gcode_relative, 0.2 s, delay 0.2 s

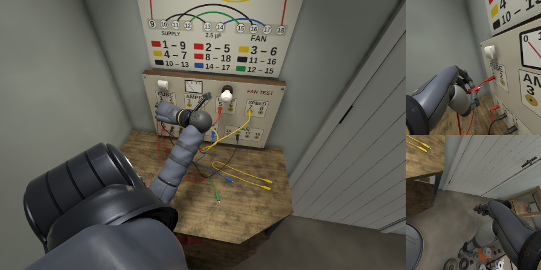R 361 -193 160, -14 -6 -99, 98 10 -14, 96, tips 15 -12 123, 21 106 124, 4 106 125, -13 107 122, -28 104 102. L 363 596 260, 11 65 -75, 49 -69 -53, 1, tips 18 -35 106, 19 -57 108, 7 -45 63, -10 -43 56, -22 -42 51. Base. Head 49 46. Camera 103 61 728, 46 53 -72, 76 -65 0

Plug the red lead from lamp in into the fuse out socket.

T2 G91 G1 X12.8 Y11.9 Z-7.9 A0.2 B0.0 C0.4 S0.0
